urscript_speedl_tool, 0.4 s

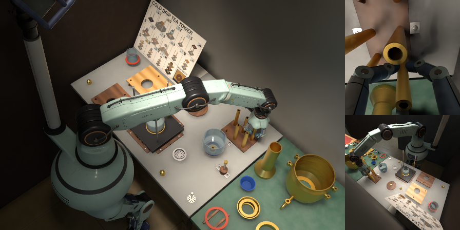R 389 1457 888, 0 100 0, 100 0 9, 10, tips 0 -13 145, 12 7 146, -11 6 145. Base. Camera 2256, 0 83 56, 100 -1 0

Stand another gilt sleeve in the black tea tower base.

speedl(in_tool([0.000, 0.000, -0.074, 0.00, 0.00, 0.00]), a=5)
rq_move(255)
set_thumb([0.000, 0.000, 0.000])
set_index([0.000, 0.000, 0.000])
set_middle([0.001, 0.002, 0.001])
set_base([0.000, 0.000, 0.000])
